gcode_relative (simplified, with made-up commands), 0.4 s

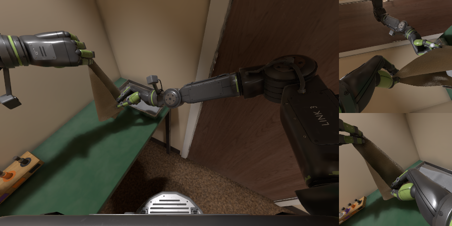R 448 196 159, -34 85 -40, 93 38 1, 0, tips 16 40 125, 24 50 125, 8 49 126, -10 43 56, -22 42 51. L 481 249 331, 86 -12 -50, 8 99 -10, 0, tips 15 -41 124, 25 -50 126, 6 -52 125, -10 -43 56, -22 -42 51. Base. Head 0 52. Camera 98 3 553, 62 0 -79, 0 -100 0

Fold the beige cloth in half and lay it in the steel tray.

T1 G91 G1 X27.8 Y-7.3 Z9.0 A-1.7 B-0.8 C2.0 S0.0
T2 G91 G1 X26.6 Y9.9 Z2.7 A-1.8 B6.5 C4.6 S0.0
